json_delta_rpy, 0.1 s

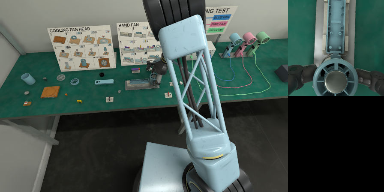R 644 268 53, -6 34 -94, 97 25 3, 50, tips 0 -39 164, 30 95 176, 0 35 161, -30 95 176. Camera 10 216 796, 54 10 -83, 18 -98 0

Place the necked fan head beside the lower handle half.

{"arm": {"position": {"x": -0.9, "y": -0.7, "z": -1.6}, "grip": 0.23}}
